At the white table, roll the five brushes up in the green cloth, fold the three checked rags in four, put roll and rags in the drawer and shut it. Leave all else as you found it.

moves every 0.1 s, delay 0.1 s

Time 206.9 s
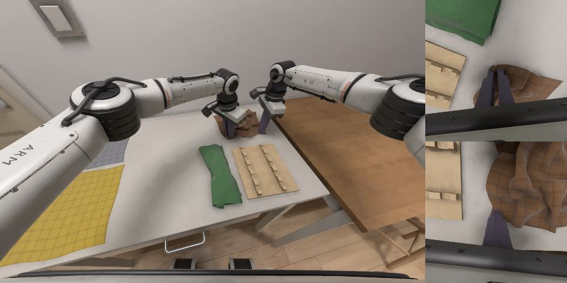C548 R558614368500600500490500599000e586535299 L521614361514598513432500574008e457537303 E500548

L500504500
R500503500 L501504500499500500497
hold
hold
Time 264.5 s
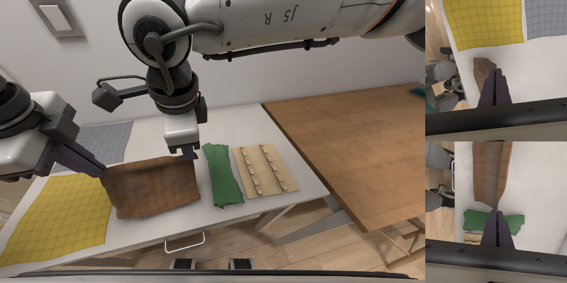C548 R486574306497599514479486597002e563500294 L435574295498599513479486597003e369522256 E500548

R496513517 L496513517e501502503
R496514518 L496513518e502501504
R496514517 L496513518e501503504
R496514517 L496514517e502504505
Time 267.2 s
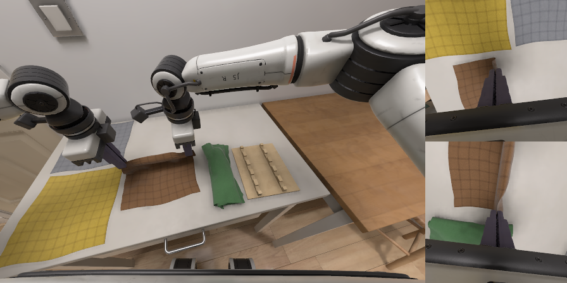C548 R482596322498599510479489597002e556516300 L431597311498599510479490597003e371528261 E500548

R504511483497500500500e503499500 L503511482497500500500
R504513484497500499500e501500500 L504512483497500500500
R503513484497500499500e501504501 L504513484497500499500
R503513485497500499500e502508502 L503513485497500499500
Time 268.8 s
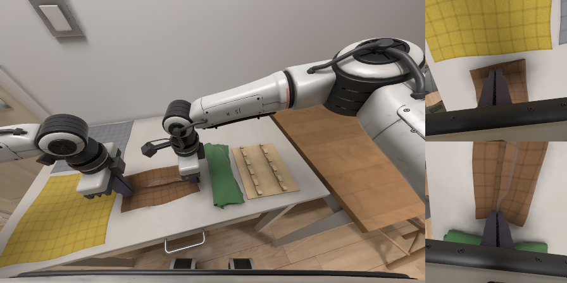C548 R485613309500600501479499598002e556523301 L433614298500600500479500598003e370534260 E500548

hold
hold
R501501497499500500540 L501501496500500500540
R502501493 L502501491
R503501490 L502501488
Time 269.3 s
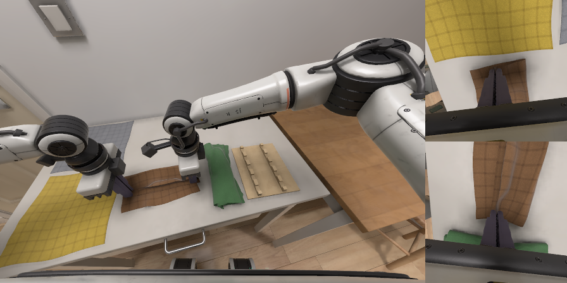C548 R485613308499600500479500598002e556523301 L434614297500600500479500598003e370534260 E500548

R502501490 L502501488
R501501495 L502501492
hold
hold
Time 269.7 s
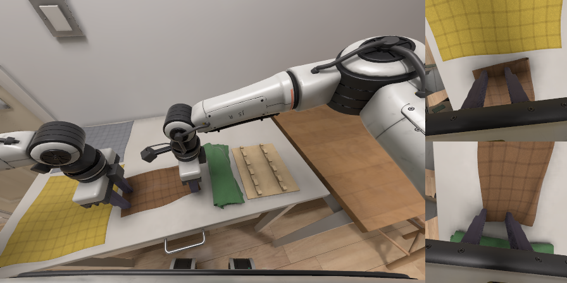C548 R485613305499600500479500598042e557522301 L434614293500600500479499598042e369534258 E500548

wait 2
L500500500
R501499499 L500499500
R501495499 L500495500e500495499
R501490500500500499500 L501490500499500499500
R501486500 L502487500499501499500
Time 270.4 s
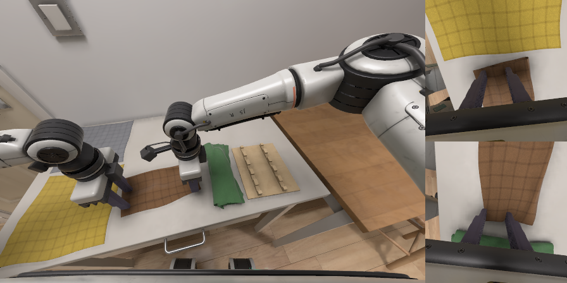C548 R486611305500600500479500598042e557521301 L435611293500600500479500598043e369532258 E500548

R501484500 L502486501500503500500
R505486501 L503489501500506500500
R508489502500501500500 L506492502500510500500
R510491502 L508495504500514500500
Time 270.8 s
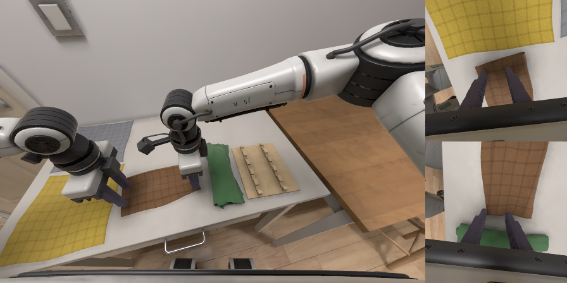C548 R487605305500600500479500598042e559518301 L436606293501600499485501599043e369531258 E500548

R512492503500501500500 L509497505500517500500
R513494503500501500500 L510498505500518500500
R513494503500502500500 L510498505500518500500
R513494504 L510498504500518500500
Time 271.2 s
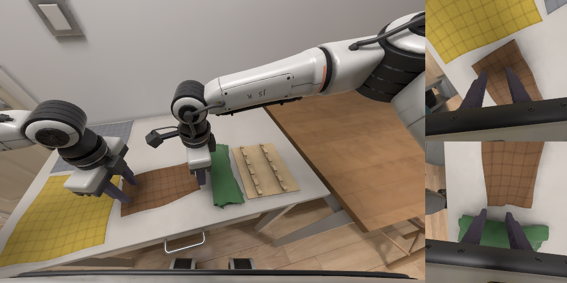C548 R493602306500600500481500598042e566516300 L440605295500600499515501599043e372530264 E500548

R513494504500501500500 L510498504500518500500
R513494503500501500500 L510498505500518500500e507496512
R513494503500502499500 L509498505500518500500e507495511
R513494504 L509498504500518500500e508496511
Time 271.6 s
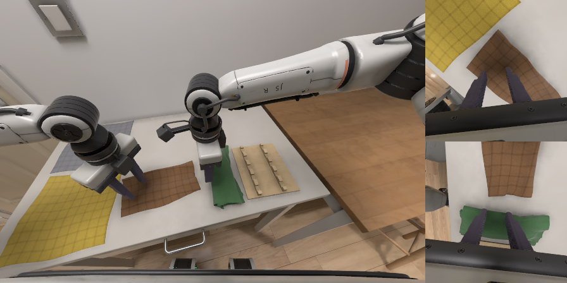C548 R499600308500600501484500599042e571514299 L445605297500600499541501591043e376529270 E500548

R513494504499501500500 L510498504500518500500e508497511
R514493503500501500500 L510498505500518500500
R514494503500502500500 L510498505500518500500
R513494504 L510498504500518499500
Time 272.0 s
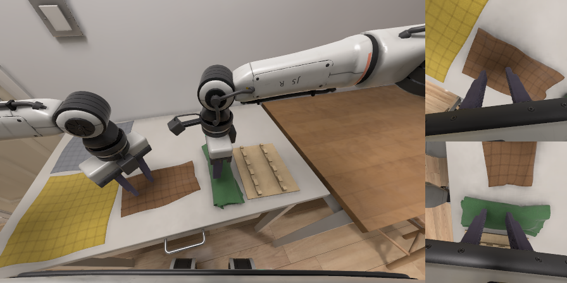C548 R505597309500600500486500599042e577513297 L449603299499600499565501576043e379528275 E500548

R513494503500501500500 L510498504500518499500
R513494503500501500500 L509498505500518500500
R513494503500502499500 L509498505500518500500
R513494504 L510499505500518500500
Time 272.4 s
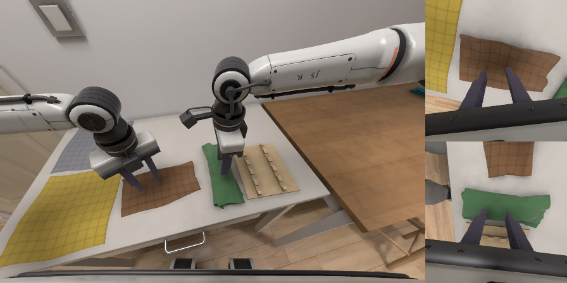C548 R511594311500600500488500599042e583512296 L453602301499600499584501555043e383528279 E500548

R514494504500502500500 L509500504501517500500
R516495504500502500500 L508501504501515500500
R518496504500502500500 L507504503500513500500e505499506
R520497505500503500500 L505506503500510499500e505498504
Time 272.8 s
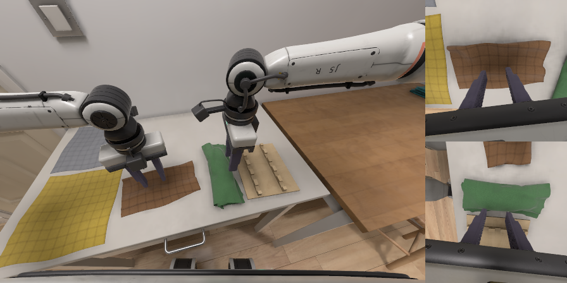C548 R517592312500600500490500600042e587511294 L457603303499600500593501536043e385528281 E500548

R520498505500504500500 L504507503500508500500e504500504
R518499504500503500500 L504506503500507500500
R515499503500502500500e510497494 L503505502500506500500
R509499502 L502504501500504500500
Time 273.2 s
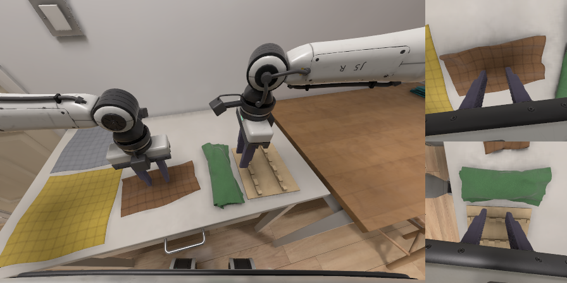C548 R526591314500600500495500600042e596511290 L459606304499600499597501523043e388528284 E500548

R504499501500501499500
hold
hold
L500500500
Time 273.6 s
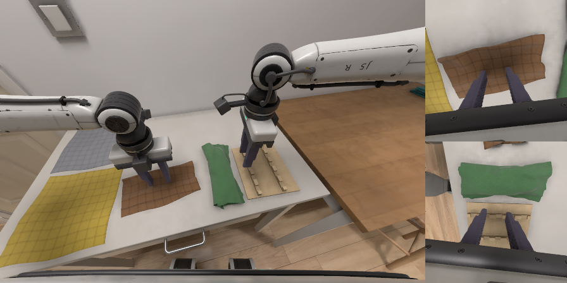C548 R527591314501600500496500600042e596511289 L459606304499600499598501521043e388528284 E500548

L500501500
L499504500500499500500
L498508500500498499500
L497510500501496499500
L498511500501496500500
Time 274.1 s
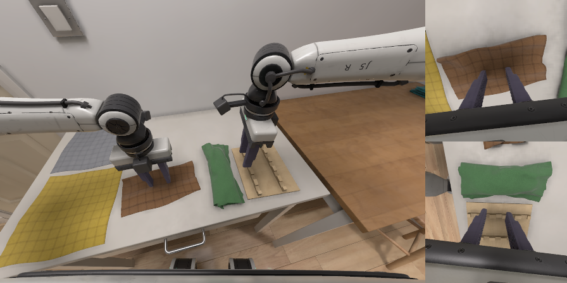C548 R527591314501600500496500600042e596511289 L458608304500600499597501523043e387529284 E500548

L498510500500496500500
L498509500500497500500
L499505500500498500500
L500502500
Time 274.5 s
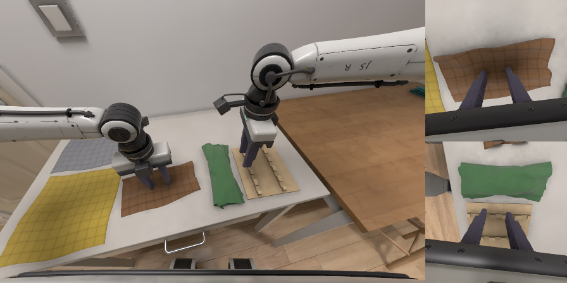C548 R527591314501600500496500600042e596511289 L457613304500600500596500529043e387532283 E500548

hold
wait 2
L500501500
L500502500
L500503500
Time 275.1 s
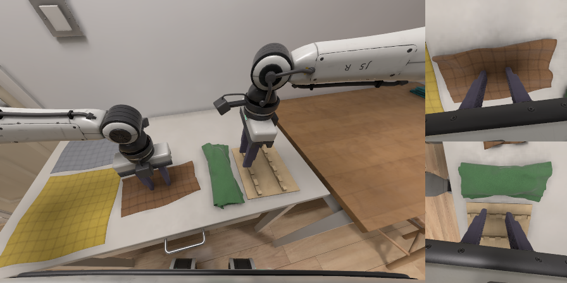C548 R527591314501600500496500600042e596511289 L457614304500600500596500529043e387532283 E500548

L500503500
L500503500
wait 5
L500503500500500499492
hold
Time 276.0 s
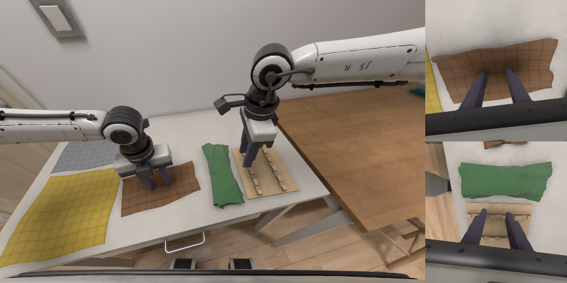C548 R527591314501600500496500600042e596511290 L457614304500600500596500529043e387532283 E500548

L500503500500500500500
hold
L500503500500500500492
hold
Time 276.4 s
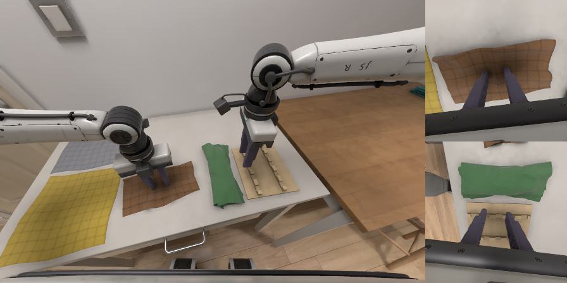C548 R527591314501600500496500600042e596511290 L457614304500600500596500529035e387532283 E500548

L499503500500500500492
hold
L500503500500500500492
hold
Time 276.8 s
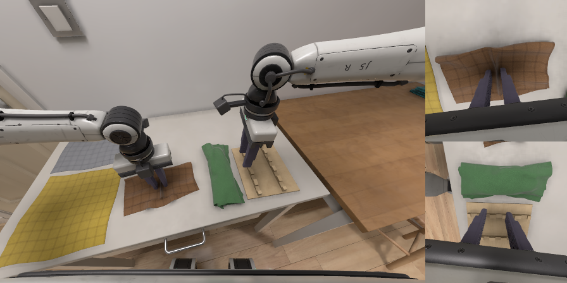C548 R527591314501600500496500600042e596511290 L457614304500600500596500529020e387532283 E500548

L500503500500500500495
hold
L499503499500500500497
hold
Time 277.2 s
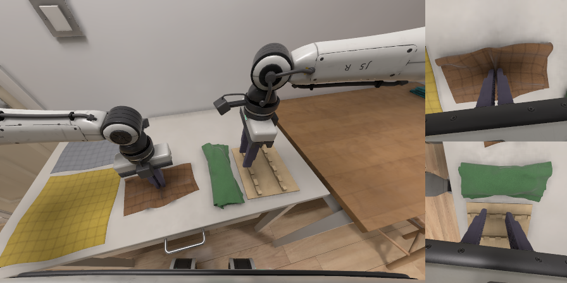C548 R527591314501600500496500600042e596511290 L458614304500600500596500529006e387532283 E500548

hold
hold
L499504500499500500497
hold
L499503499
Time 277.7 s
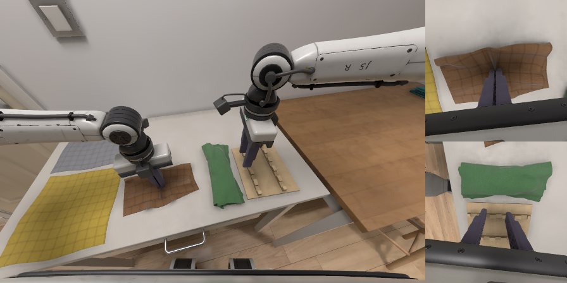C548 R527591314501600500496500600042e596511290 L458614304500600500596499529002e387532283 E500548

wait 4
L499504499
hold
hold
L499503499
hold
hold
L500501500
L499501499
L499500498
L500497497
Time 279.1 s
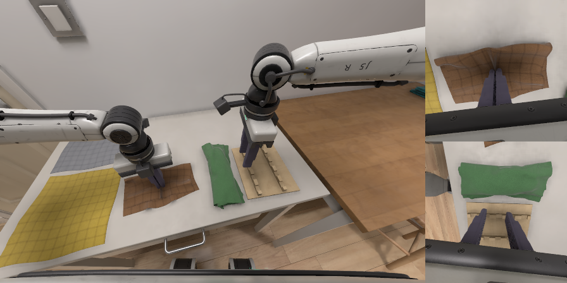C548 R527591314501600500496500600042e596511289 L458614304500600500596500529002e386532283 E500548

L501496495500499501500
L502497494
L503499493500500500500
L502500493
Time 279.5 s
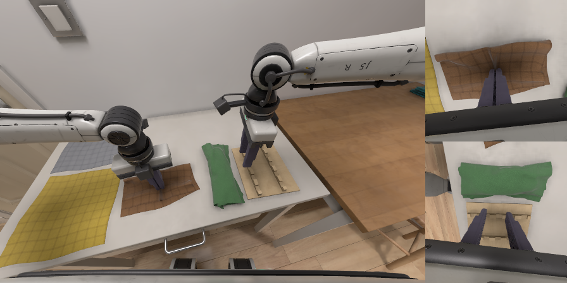C548 R527591314501600500496500600042e596511289 L458613302499600500595501530002e387532283 E500548

L501502494
L501504497
L501504499
hold
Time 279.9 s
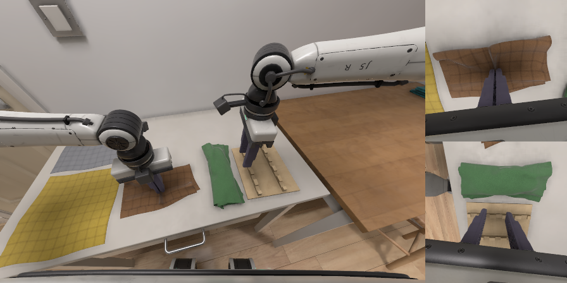C548 R527591314501600500496500600042e596511289 L459613300500600500596500530002e387532283 E500548

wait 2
L500501500500500500540
L500501500500500500540
L500501500500500500540
L500501500500500500540
L500501500500500500540
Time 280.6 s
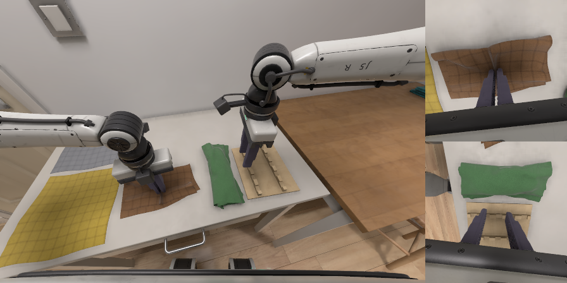C548 R527591314501600500496500600042e596511289 L459614300500600500596500530027e387532283 E500548

L500501499500500500519
hold
L500501500
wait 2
L500500500500500500503
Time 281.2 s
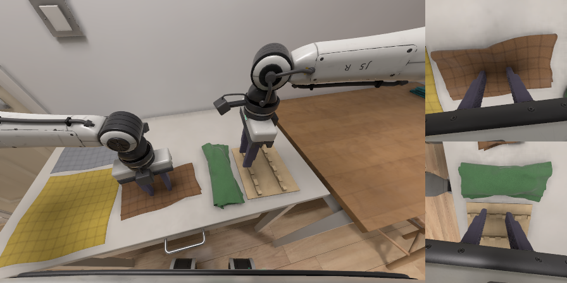C548 R527591314501600500496500600042e596511289 L459614300500600500596500530046e387532283 E500548

L500499500
L501495501
L502491502500500500497
L506489503
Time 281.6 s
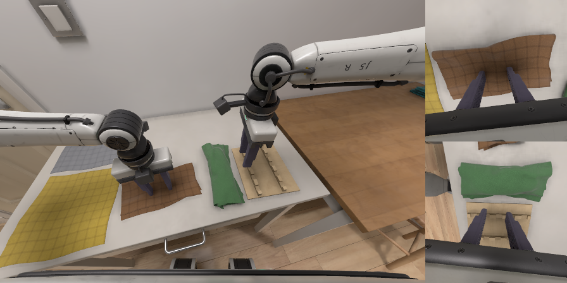C548 R527591314501600500496500600042e596511289 L459612300500600500596500530049e387532283 E500548

L510490505499500500500
L517493509
L524496512500500501500
L528498513
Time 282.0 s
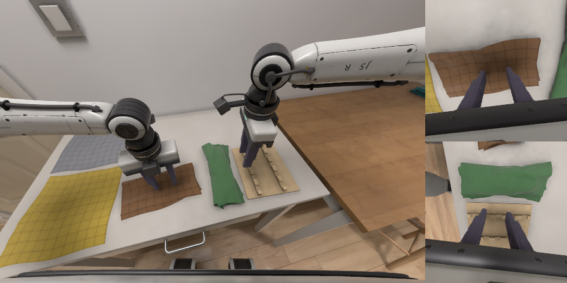C548 R527591314501600500496500600042e596511289 L465609303499600499595501530046e391530287 E500548

L529499513500500501500e531496520
L527500512499500501500
L524502510500500501503
L517504507
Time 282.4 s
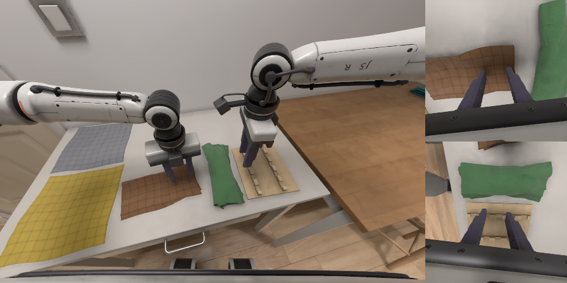C548 R527591314501600500496500600042e596511289 L477608308497600499595503530046e405529296 E500548

L511505505
L506504503
hold
L500501500
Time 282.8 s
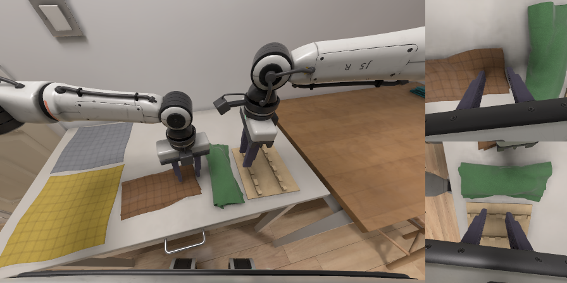C548 R527591314501600500496500600042e596511289 L482610310497600499595503530049e410530298 E500548

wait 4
L500501500
L501503500
L501505499
L500506499
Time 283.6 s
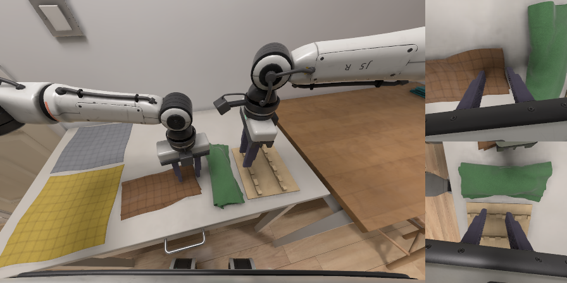C548 R527591314501600500496500600042e596511289 L482611310497600499595503530049e411531299 E500548

L500506498
L500504499
L500502500
hold
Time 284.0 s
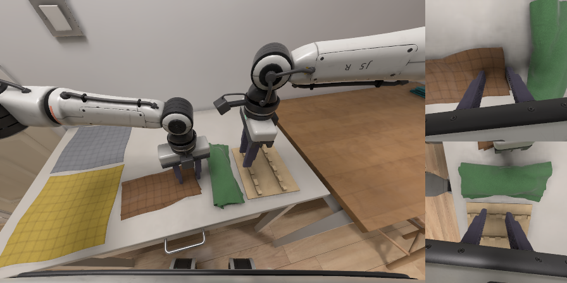C548 R527591314501600500496500600042e596511289 L482613309497600499595503530049e411532299 E500548

hold
hold
L501501500
L500502500
L500503500
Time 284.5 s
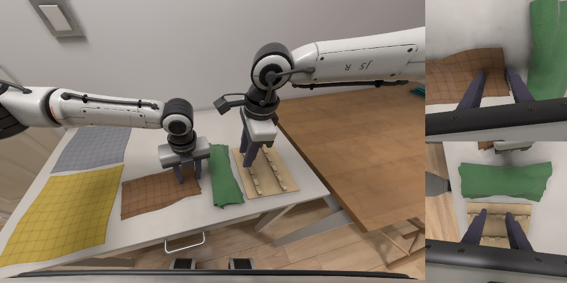C548 R527591314501600500496500600042e596511289 L482614309497600499595503530049e411532299 E500548

L500503500
L500504500
hold
hold
L500503500
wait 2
L499503499500500500492
L496503499
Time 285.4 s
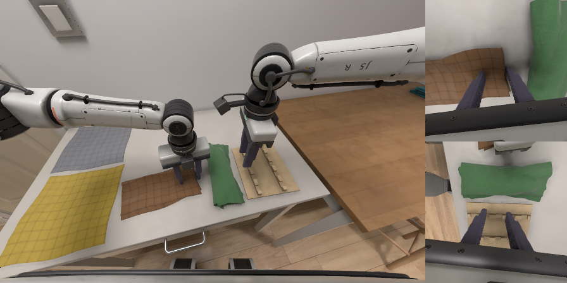C548 R527591314501600500496500600042e596511290 L482614310497600499595503530049e411533299 E500548

L494503498
L494503497500500500492
L493503497
L493503497499500500492
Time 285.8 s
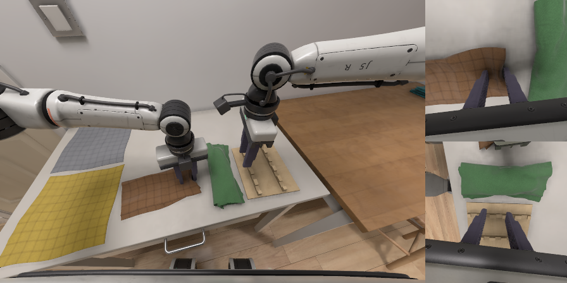C548 R527591314501600500496500600042e596511290 L480614309497600500595503530034e409532298 E500548

L494503498
L497503499500500500492
hold
L500504499500500500492
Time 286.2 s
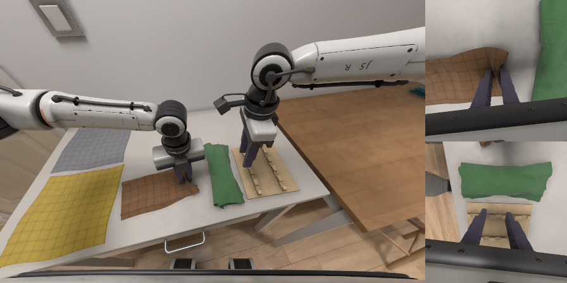C548 R527591314501600500496500600042e596511289 L478614308497600499595504530018e407532297 E500548

hold
L500504499499500500496
hold
L499503499500500500497
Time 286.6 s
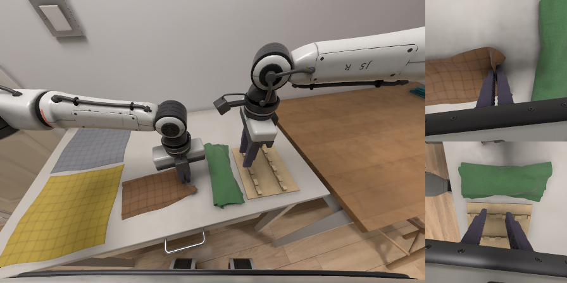C548 R527591314501600500496500600042e596511290 L478614309496600499595504530006e408532297 E500548

hold
hold
L499501499
hold
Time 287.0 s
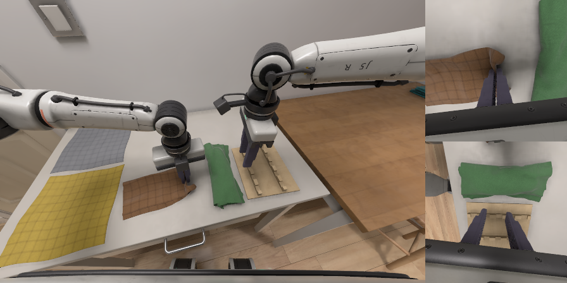C548 R527591314501600500496500600042e596511289 L478614309497600500595503530004e407532297 E500548

L498497498500500498500
L497492498500500497500
L496487499501500496500
L496484498501500496500
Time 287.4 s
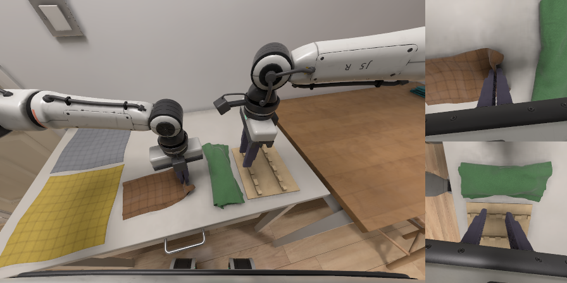C548 R527591314501600500496500600042e596511289 L477612308499600500595501530004e405532296 E500548

L496484498501500496500
L495484498500500496500
L494484498500500495500
L492485497501500494500
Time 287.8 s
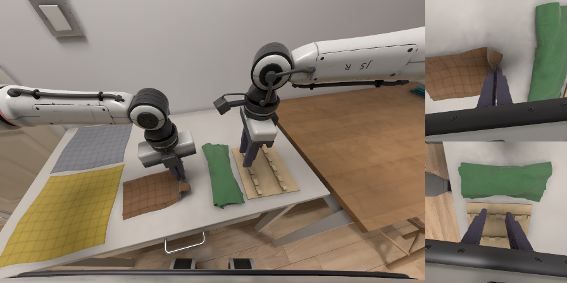C548 R527591314501600500496500600042e596511289 L475605307505600501595495530004e398530292 E500548

L489488495502500494500
L486490495502500493500
L485490495501500492500
L484491494501499492500
